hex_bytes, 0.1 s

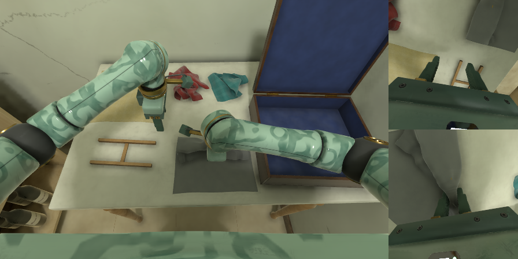R 59 538 274, 0 95 32, 1 -32 95, 18. L -101 464 330, 0 100 0, -1 0 -100, 60. Base. Head 0 58. Camera 566, 0 85 53, 100 0 0

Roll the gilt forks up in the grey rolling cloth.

80480C7EC752804803DB980080080080080080074C800800800800800
